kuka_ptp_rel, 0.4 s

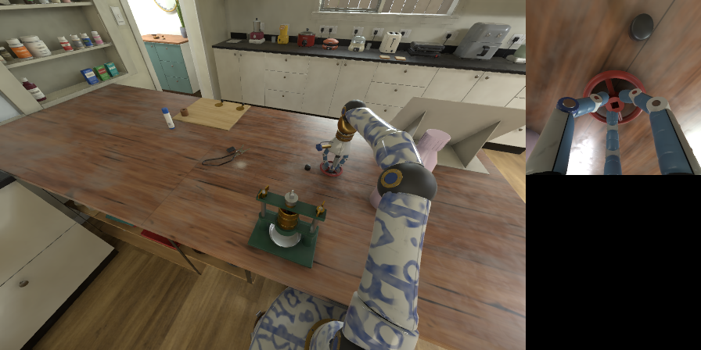R joints 7 52 38 51 -28 84 20, 652 91 25, 0 1 -100, 100 2 0, 20, tips 0 -16 146, 17 8 147, -18 8 146. Torso joints 421. Base. Head 20 46. Camera 17 179 557, 65 24 -72, 34 -94 0

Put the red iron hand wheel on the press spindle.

PTP_REL {A1 -1.84, A2 -0.39, A3 -0.32, A4 -6.72, A5 0.51, A6 6.15, A7 -1.53}
GRIP(5.6)
